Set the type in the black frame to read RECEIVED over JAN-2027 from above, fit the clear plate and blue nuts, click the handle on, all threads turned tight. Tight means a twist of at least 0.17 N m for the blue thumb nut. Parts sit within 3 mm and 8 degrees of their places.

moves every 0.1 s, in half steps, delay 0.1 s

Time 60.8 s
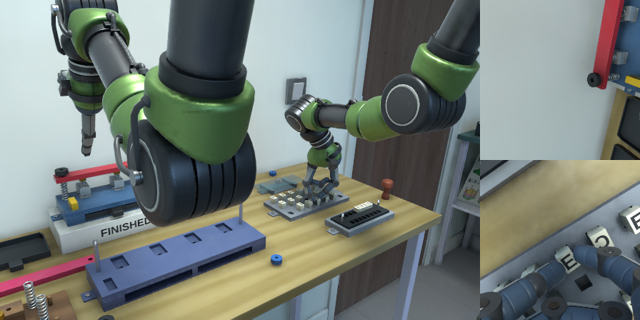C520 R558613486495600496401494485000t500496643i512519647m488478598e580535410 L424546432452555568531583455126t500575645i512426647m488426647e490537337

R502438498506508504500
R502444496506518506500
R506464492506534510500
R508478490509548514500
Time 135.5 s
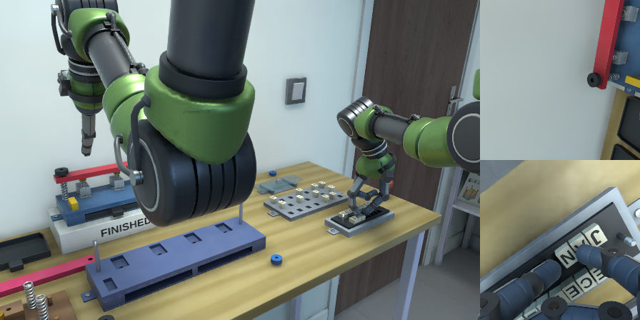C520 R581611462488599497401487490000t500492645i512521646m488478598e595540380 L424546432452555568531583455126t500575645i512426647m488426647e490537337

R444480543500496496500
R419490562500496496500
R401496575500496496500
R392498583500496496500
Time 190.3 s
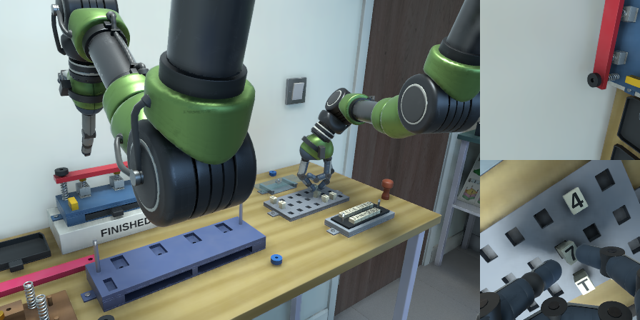C520 R557611494506600504599494515000t500493645i512521647m488478598e588535412 L424546432452555568531583455126t500575645i512426647m488426647e490537337

R502508500
R500506498
hold
R498500496
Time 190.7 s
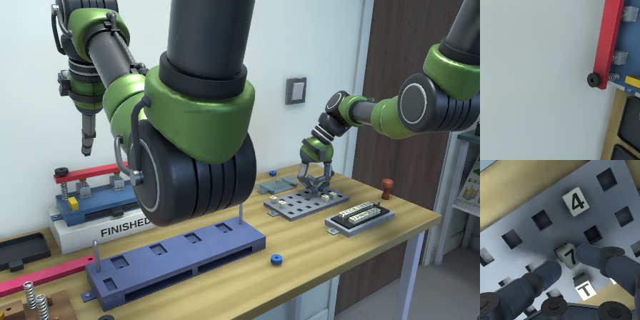C520 R557612494506600504599494515000t500493645i512521647m488478598e588535412 L424546432452555568531583455126t500575645i512426647m488426647e490537337

R498498496i500500499
R498498496
R498496496i500499499
R498496496
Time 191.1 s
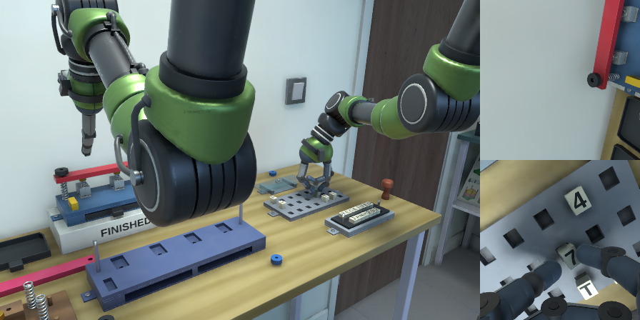C520 R557612494506600504599494515000t500493645i512521646m488478598e588535412 L424546432452555568531583455126t500575645i512426647m488426647e490537337

R498496496
R498496496
R498494496
R500490498
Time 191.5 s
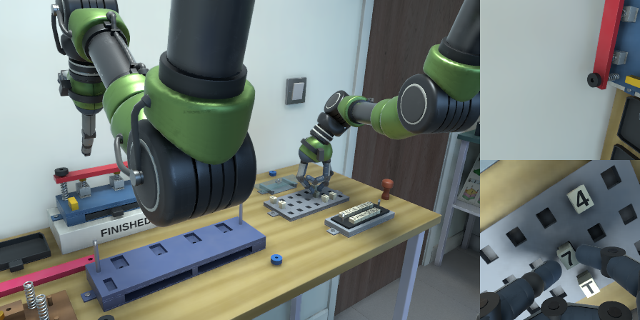C520 R556612494506600504599494515000t500493645i512521646m488478598e588535412 L424546432452555568531583455126t500575645i512426647m488426647e490537337

R502486498
R504488500
hold
R502496498
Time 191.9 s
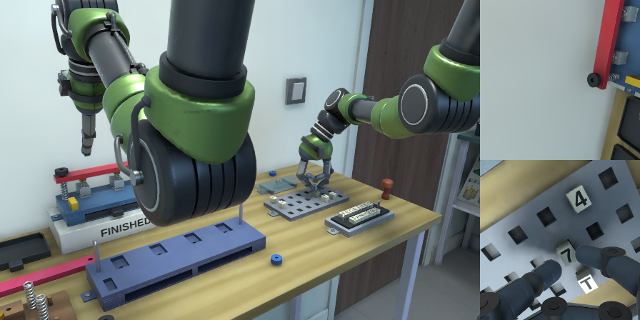C520 R556610494506600504599494515000t500493645i512521646m488478598e588535411 L424546432452555568531583455126t500575645i512426647m488426647e490537337

hold
hold
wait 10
R500488498502494500500
R502478498504484502500
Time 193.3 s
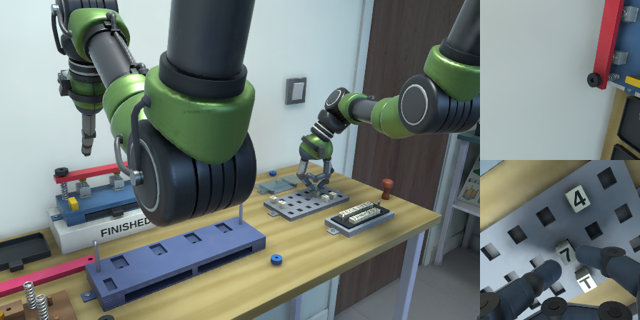C520 R556610494506600504599494515000t500493645i512521646m488478598e588535411 L424546432452555568531583455126t500575645i512426647m488426647e490537337

R502476498506470502500
R502484498508456502500
R502492500508442502500
R504496500510430500500
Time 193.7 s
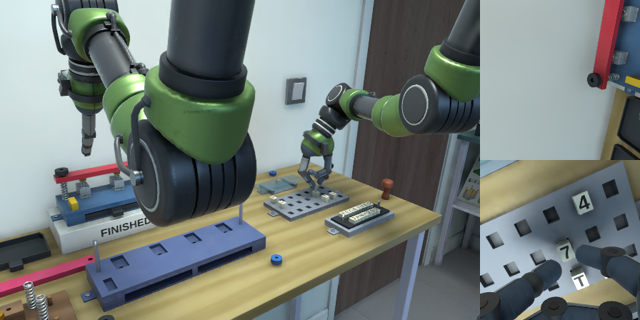C520 R556607494504600509594494533000t500493645i512521646m488478598e588535411 L424546432452555568531583455126t500575645i512426647m488426647e490537337

R504498502510418500500
R504498502512410497500
R504498500514402495500
R504498500516396493500
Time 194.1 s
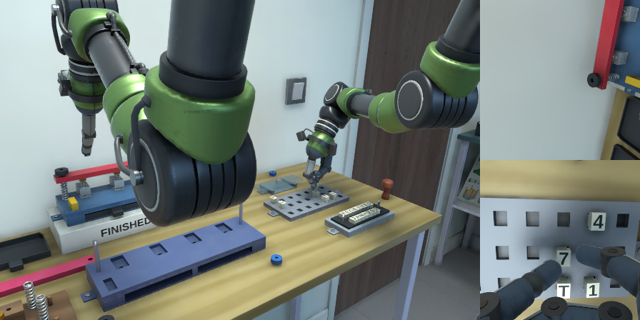C520 R557607495499599516570490571000t500493645i512521646m488478598e588534415 L424546432452555568531583455126t500575645i512426647m488426647e490537337

R504498500516390491500
R506498502516388489500
R506498502515384485500
R504498504513384483500
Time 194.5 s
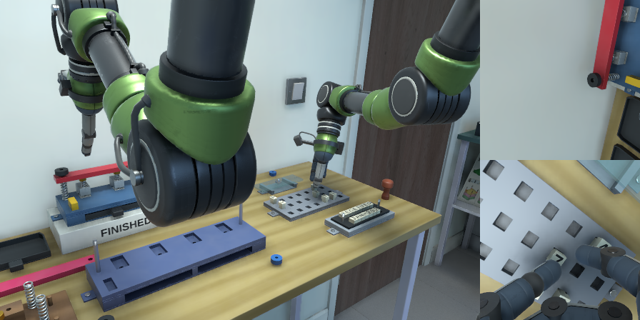C520 R558607496492597522515479597000t500493645i512521646m488478598e586533417 L424546432452555568531583455126t500575645i512426647m488426647e490537337

R504498504509382482500
R504498504505384480500
R506498502501386478500
R504496504499388478500
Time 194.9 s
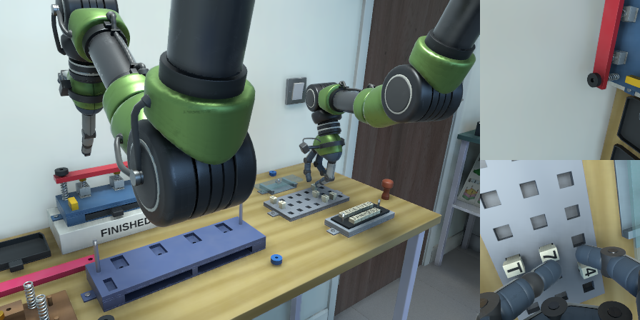C520 R558607497487597520450476583000t500493645i512521646m488478598e583532419 L424546432452555568531583455126t500575645i512426647m488426647e490537337

R504496504495392480500
R504496504491398482500
R504498502489406484500
R502498502489414486500
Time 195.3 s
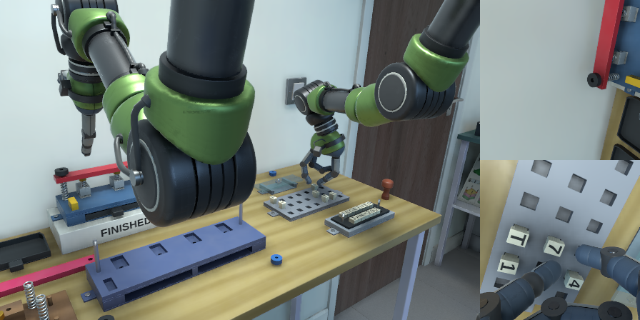C520 R559607497488599510409485539000t500493645i512521646m488478598e580531419 L424546432452555568531583455126t500575645i512426647m488426647e490537337

R502502502491424488500
R502508502492434490500
R502516500492448494500
R502520500492462496500
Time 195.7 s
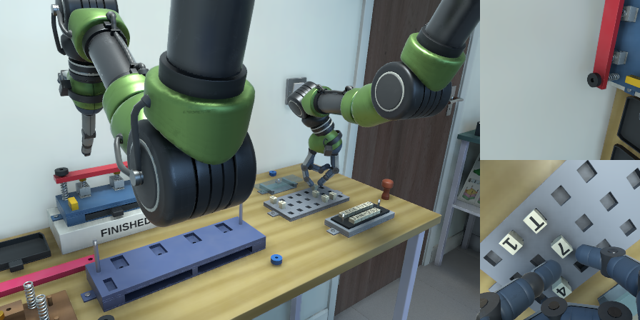C520 R559608498493600500400493498000t500493645i512521646m488478598e579531420 L424546432452555568531583455126t500575645i512426647m488426647e490537337

R502516498496478498500
hold
hold
hold
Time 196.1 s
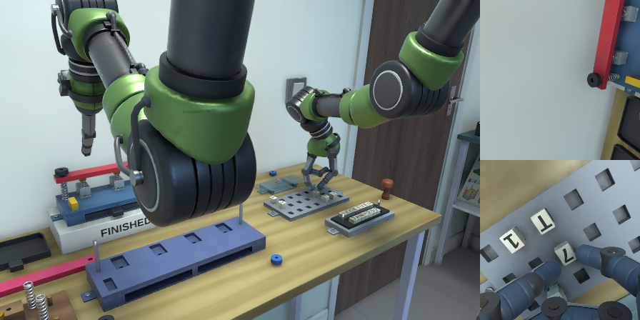C520 R560610498494600496401494485000t500493645i512521646m488478598e578530420 L424547432452555568531583455126t500575645i512426647m488426647e490537337

R500498498500500500500
hold
hold
R502504500
R502508500
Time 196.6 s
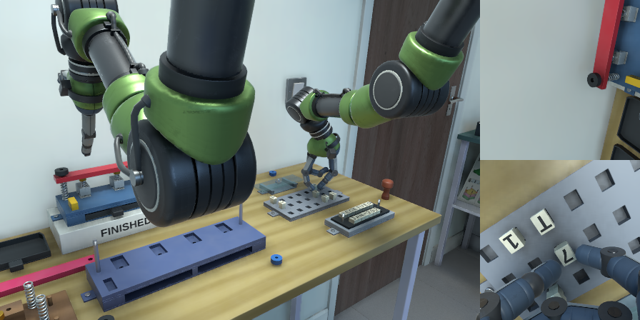C520 R559610498494600496401494485000t500493645i512521646m488478598e578530420 L424546432452555568531583455126t500575645i512426647m488426647e490537337

R502512498
R502512498
R502512496
R500508498
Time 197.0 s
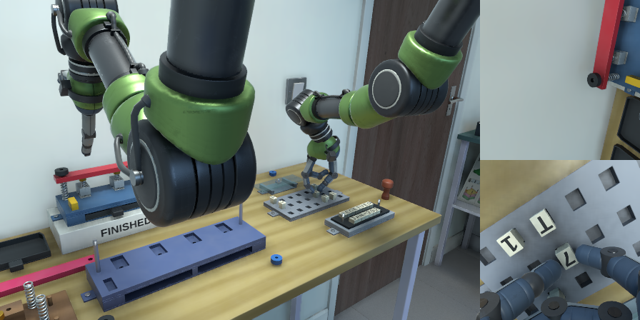C520 R560613498494600496401494485000t500493645i512521646m488478598e578530421 L424546432452555568531583455126t500575645i512426647m488426647e490537337

hold
hold
hold
hold
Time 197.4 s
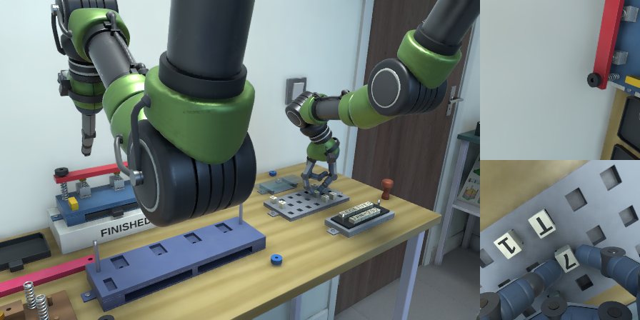C520 R560614498494600496401494485000t500493645i512521646m488478598e577530422 L424546432452555568531583455126t500575645i512426647m488426647e490537337

Rt500503499i500497501
hold
hold
Rt500503499i500496500
Rt500504498i500495499
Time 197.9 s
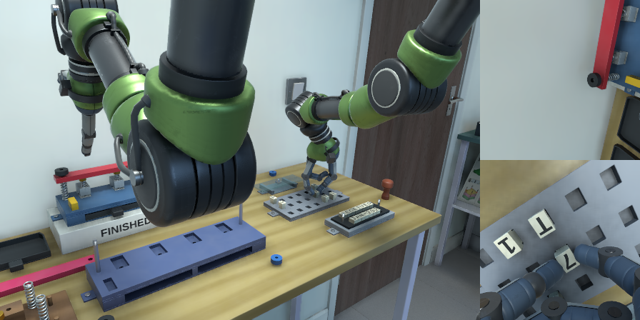C520 R560613498494600496401494485000t500494644i512520647m488478598e577530422 L424546432452555568531583455126t500575645i512426647m488426647e490537337

Rt500505497i500493498
Rt500505496i500492497
Rt500505496i500491496
Ri500490496
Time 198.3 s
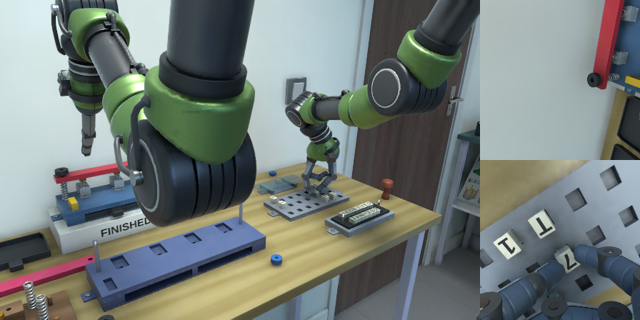C520 R559614498494600496401494485000t500495643i512519647m488478598e577530422 L424546432452555568531583455126t500575645i512426647m488426647e490537337

R502498498
hold
hold
R502472498
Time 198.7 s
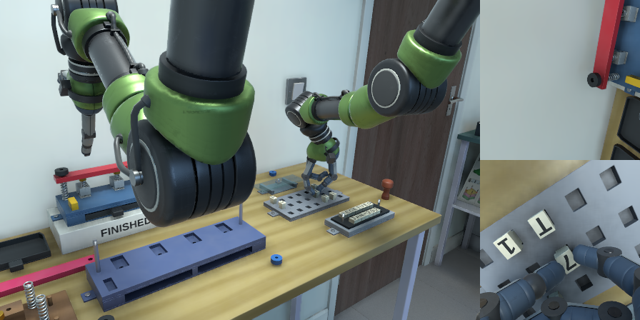C520 R559614498494600496401494485000t500495642i512518646m488478598e577530422 L424546432452555568531583455126t500575645i512426647m488426647e490537337

R504448498
R510438494500500504500
R519444485500502508500
R545462468501502518500
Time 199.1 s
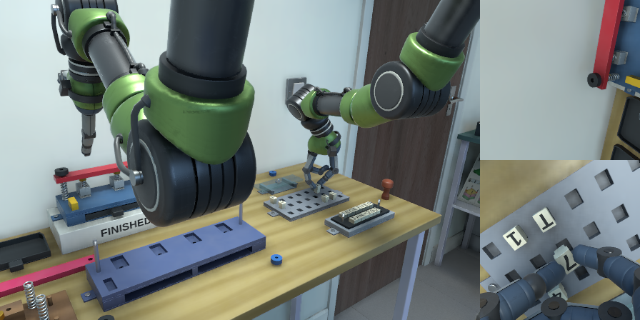C520 R560608498494600496401493485000t500495642i512518646m488478598e579531419 L424546432452555568531583455126t500575645i512426647m488426647e490537337

R572478451501504526500
R601492433502504534500
R618496422502504538500
R628498414504504540500
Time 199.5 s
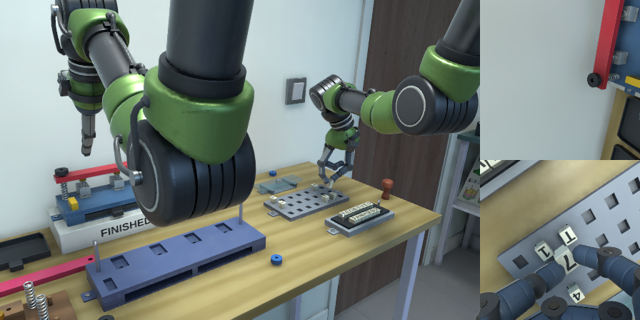C520 R570603492481598497403481487000t500495642i512518646m488478598e587536408 L424547432452555568531583455126t500575645i512426647m488426647e490537337

R626500414504504540500
R612506423504504536500
R595512435504504532500
R566520455503504524500
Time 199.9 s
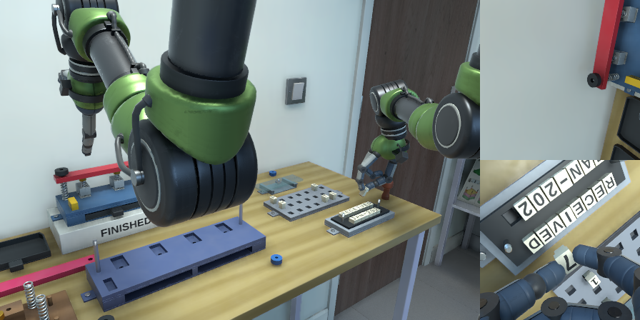C520 R590603478459591499409459488000t500495642i512518646m488478598e595540390 L424546432452555568531584455126t500575645i512426647m488426647e490537337

R539524472
R517520485500502506500
R506512494500500502500
hold
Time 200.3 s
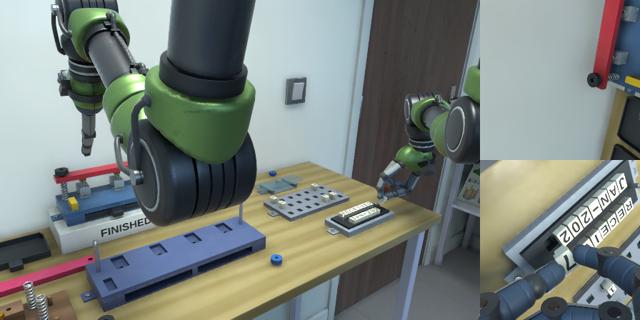C520 R598606472449586501414450489000t500495642i512518646m488478598e595540386 L424546432452555568531583455126t500575645i512426647m488426647e490537338

hold
hold
R502506498496498502500
R502514500490498504500
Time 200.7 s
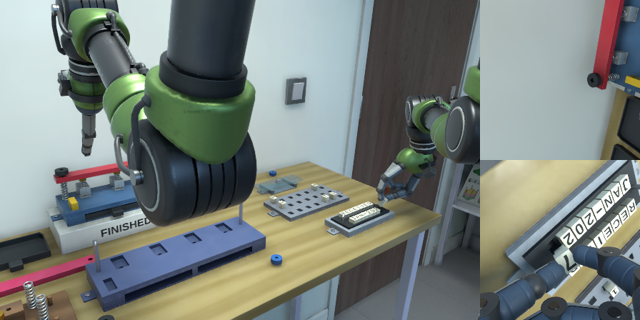C520 R598607472449586501414449489000t500495642i512518646m488478598e595540386 L424546432452555568531583455126t500575645i512426647m488426647e490537338

R502516500
R502514500
R502510498
R502506498
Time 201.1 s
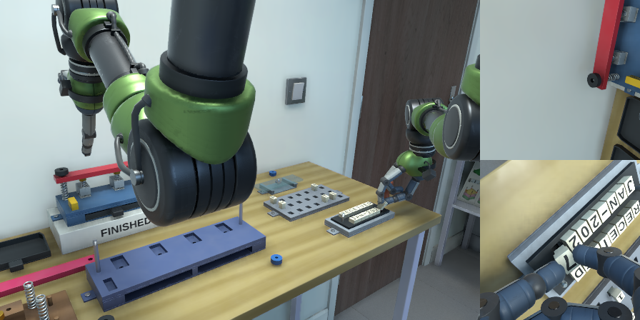C520 R599610472447585496416447491000t500495642i512518646m488478598e596540389 L424547432452555568531583455126t500575645i512426647m488426647e490537338

R504502496
R504502496500500498500
R502500498497500488500
R498498500497500478500
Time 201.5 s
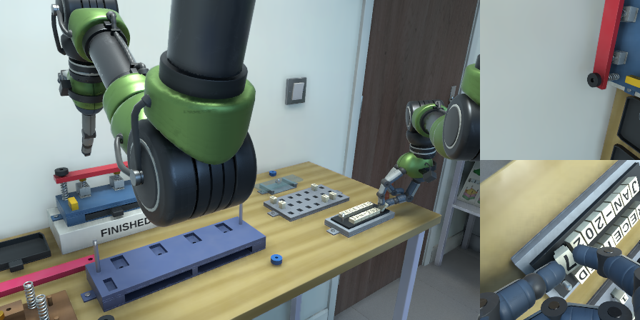C520 R599611472448585496415448491000t500496642i512518646m488478598e596540389 L424546432452555568531583455126t500575645i512426647m488426647e490537337

R492498500494500464500
R488500501492500456500
R484502501492500452500
R482502501492500452500
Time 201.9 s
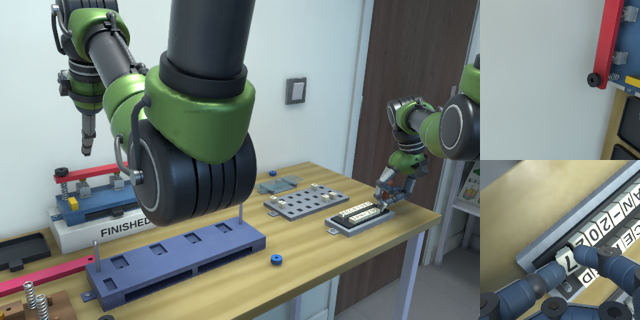C520 R598611472465594493407465493000t500496642i512519646m488478598e595540389 L424546432452555568531583455126t500575645i512426647m488426647e490537338

R488500501494500466500
R494498500497500480500
hold
hold
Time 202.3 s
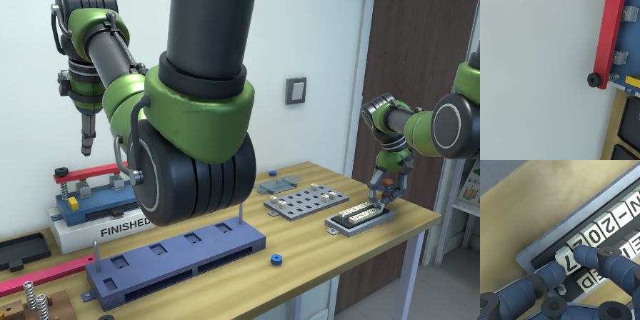C520 R596611473483598490402483493000t500496642i512519646m488478598e594540392 L424547432452555568531583455126t500575645i512426647m488426647e490537338

hold
hold
Rt500485506i500503500
Rt500474508i500504500
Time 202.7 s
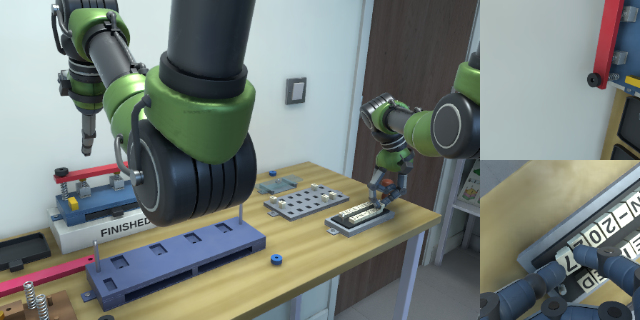C520 R597611473484598490402483493000t500496642i512519646m488478598e594540392 L424546432452555568531583455126t500575645i512426647m488426647e490537337

Rt500468508i500506500
Rt500490503i500503500
Rt500510498i500500501
Rt500521496
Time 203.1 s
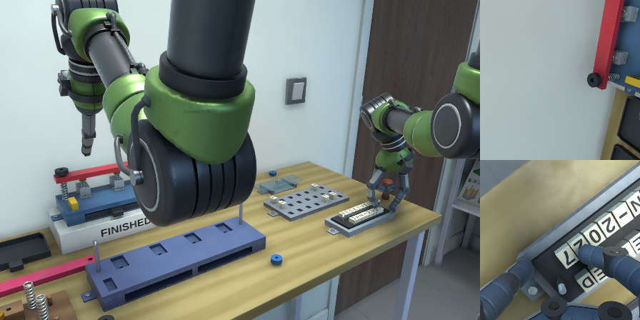C520 R597611473484598490402483493013t500470650i512523646m488478598e594540392 L424546432452555568531583455126t500575645i512426647m488426647e490537337

Rt500518495i500498500
Rt500516495
Rt500507498
Rt500502500
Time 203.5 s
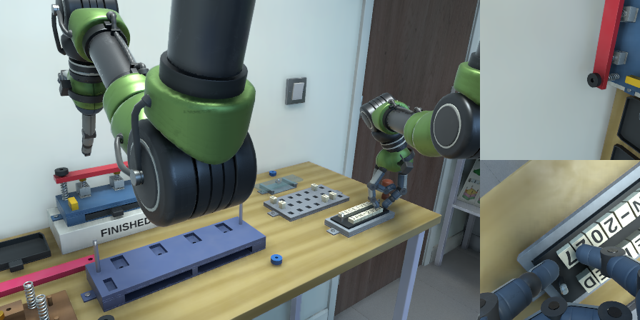C520 R597611473484598490402483493000t500492645i512521647m488478598e594540392 L424546432452555568531583455126t500575645i512426647m488426647e490537337

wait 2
R500474498504500502500t500484500i500501500m500527541
R500450498508500502500t500476500i500509500m500545547
R500438498510506502500t500475501i500517500m500559542
R500444496510514502500t500479500i500516500
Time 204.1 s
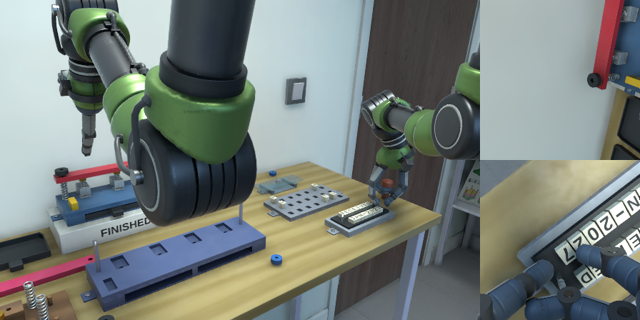C520 R596608473483598492402483493009t500481645i512522647m488493628e594540390 L424546432452555568531583455126t500575645i512426647m488426647e490537337

R496460500510524502500
R492478502512534503500
R486492509514542503500
R480498511514550505500
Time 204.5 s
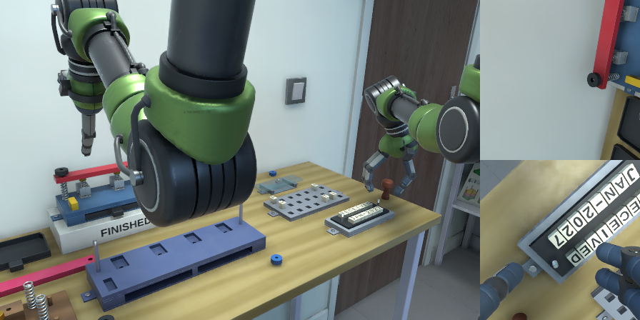C520 R596601473482598500402482503059t500461646i512538647m488537647e594540387 L424546432452555568531583455126t500575645i512426647m488426647e490537337

R477498515516556509500
R473498517517562511500
R469498521515566513500
R465498524513572515500
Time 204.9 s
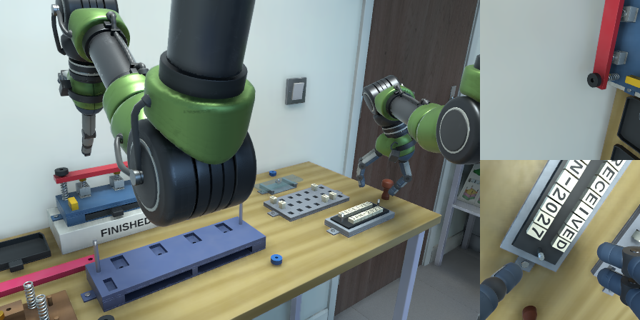C520 R592600476480597515408476531060t500460645i512538646m488538647e594540387 L424546432452555568531583455126t500575645i512426647m488426647e490537338

R461500528511576520500
R459500528507580522500
R457500532503584524500
R456498534499586524500
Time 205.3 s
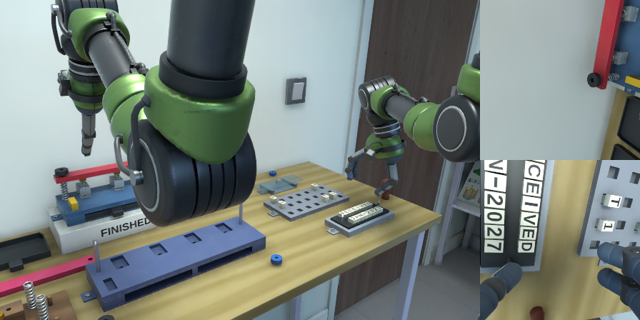C520 R586601481480593530431465564060t500460645i512538646m488538647e594540389 L424546432452555568531583455126t500575645i512426647m488426647e490537337

R452498536495590526500
R450498536491592526500
R448498539487594527500
R448498541485596527500
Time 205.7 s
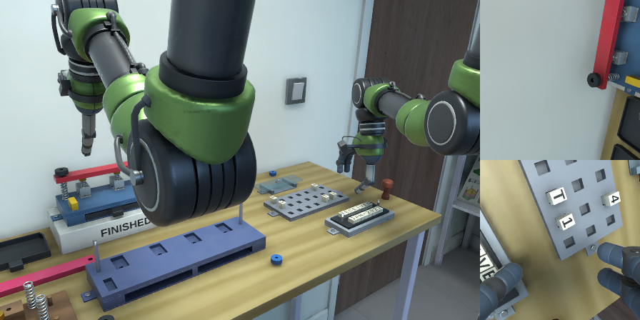C520 R578600487484591538476460588060t500460645i512538646m488538647e593539396 L424546432452555568531583455126t500575645i512426647m488426647e490537337

R448498543481596527500
R446498543479598527500
R446496543477598525500
R446498543477598523500
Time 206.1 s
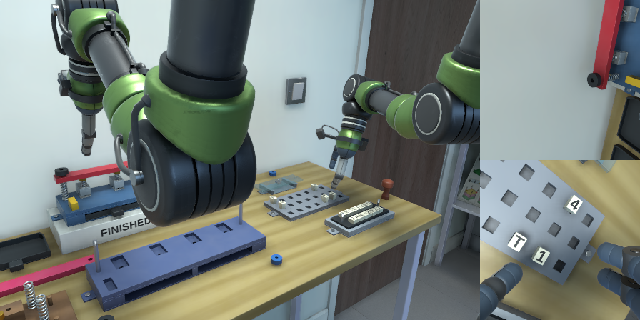C520 R569601495491593535532469590061t500460645i512538646m488538647e591537405 L424546432452555568531583455126t500575645i512426647m488426647e490537337

R446498543477598521500
R446498541477598521500
R446496541479596521500
R448496541481594519500
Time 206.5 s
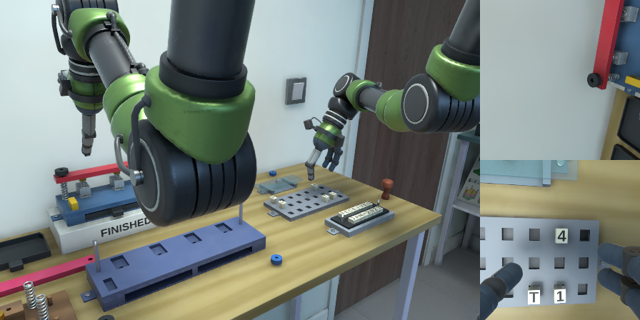C520 R560601502497596526578486560061t500460645i512538646m488538647e589535413 L424546432452555568531583455126t500575645i512426647m488426647e490537337

R450498538481592515500
R452498538483592513500
R454498534483588513500
R456496534486586511500
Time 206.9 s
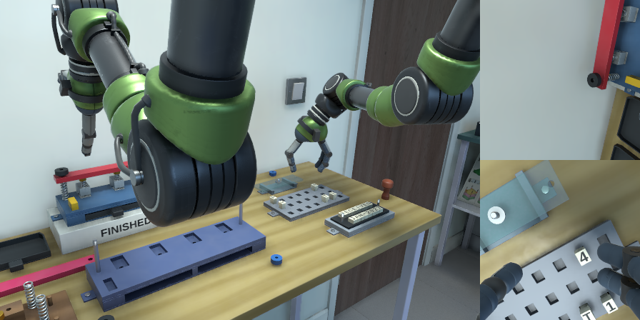C520 R552601509500599515599498512061t500460645i512538646m488538647e587532418 L424546432452555568531583455126t500575645i512426647m488426647e490537337

R459498530486582509500
R461496530490578506500
R465498526490572506500
R467496524492568504500
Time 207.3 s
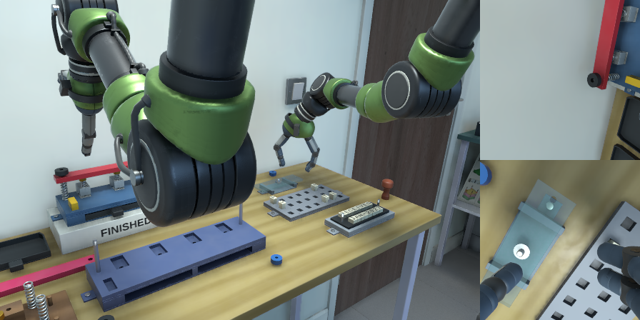C520 R544601514500600507594502465061t500460645i512538646m488538647e583531422 L424546432452555568531583455126t500575645i512426647m488426647e490537337

R473498521494562504500
R477502517496556502500
R483518513496548502500
R484532509498542502500
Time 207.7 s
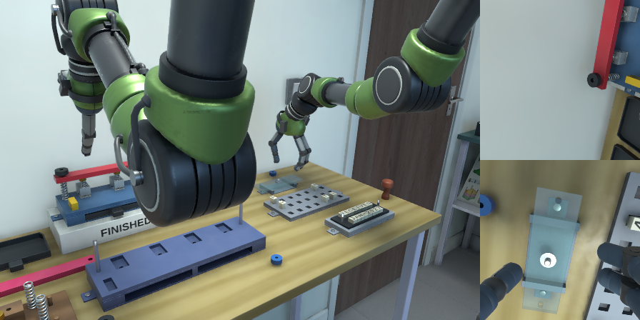C520 R540601518500600502575502433061t500460645i512538646m488538647e580529424 L424546432452555568531583455126t500575645i512426647m488426647e490537337

R490542504498532500500
R496540500498522498500
R498526500498512498500
hold
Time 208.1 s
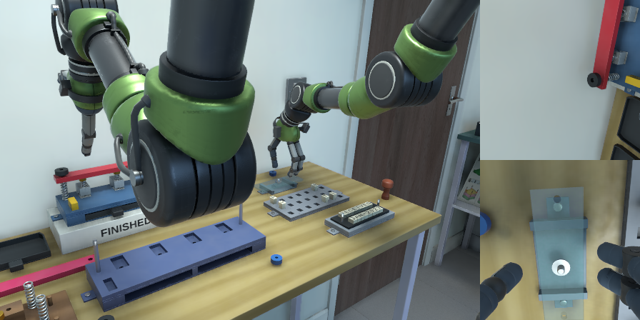C520 R538607520500600501559501420061t500460645i512538646m488538647e577527427 L424546432452555568531583455126t500575645i512426647m488426647e490537337

hold
hold
hold
R502510498
R500522496
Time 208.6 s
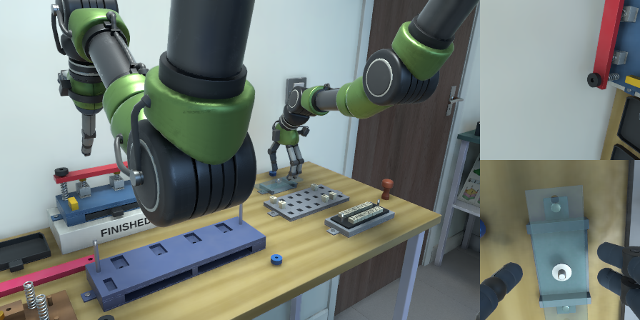C520 R537609520500600500557500418061t500460645i512538646m488538647e577526428 L424546432452555568531583455126t500575645i512426647m488426647e490537337

R500530496
R500530496
R502526498
R502520498
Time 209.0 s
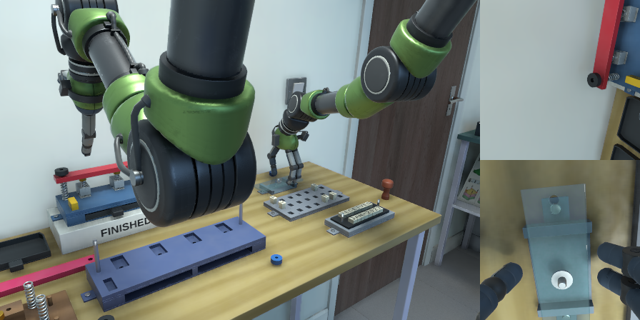C520 R537613520500600500557500418061t500460645i512538646m488538647e576525430 L424546432452555568531583455126t500575645i512426647m488426647e490537337

R502512498
R502508498
hold
hold
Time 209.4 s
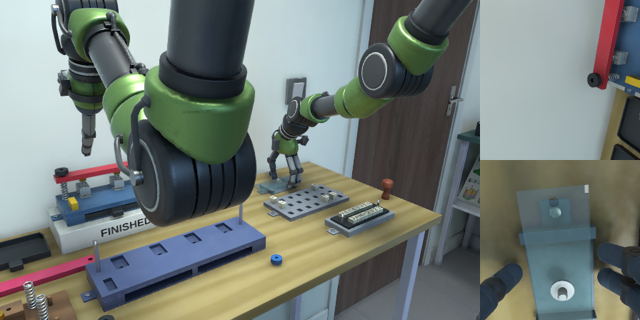C520 R537616520500600500557500418061t500460645i512538646m488538647e575523432 L424546432452555568531583455126t500575645i512426647m488426647e490537337

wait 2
Rt500505500i500495500m500495500
R500498496500498500500
Rt500505500i500495500m500495500
Rt500505500i500495500m500495500
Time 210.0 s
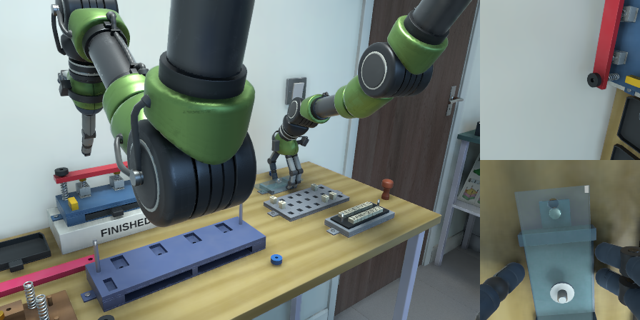C520 R537616520500600500558500418055t500463646i512535647m488535647e575523432 L424546432452555568531583455126t500575645i512426647m488426647e490537337

Rt500505500i500495500m500495500
Rt500505500i500495500m500495500
Rt500501500i500499500m500499500
R500492498500502500500t500504499i500497499m500497499
R500470498t500508498i500494499m500494499
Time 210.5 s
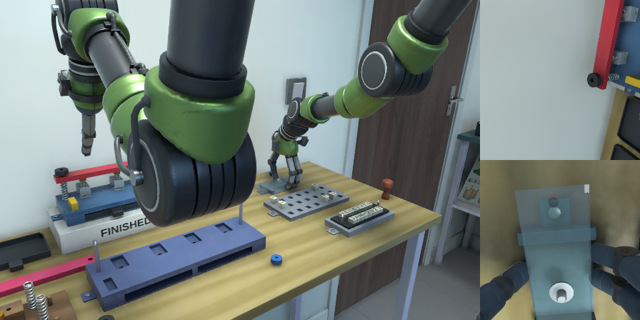C520 R537616520500600500558500419047t500468646i512531647m488531647e575523432 L424546432452555568531583455126t500575645i512426647m488426647e490537337

R502444498t500512497i500491498m500491498
R506430492
R513430485i500491498m500491498
R529448469
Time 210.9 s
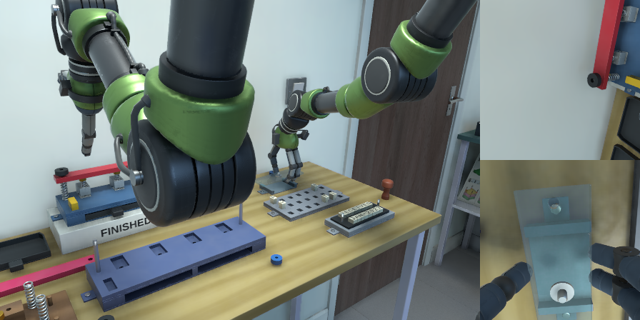C520 R537610520500600500558500418045t500469645i512531646m488531647e577526428 L424547432452555568531583455126t500575645i512426647m488426647e490537337

R544466452
R561484433
R574492420
R588496408
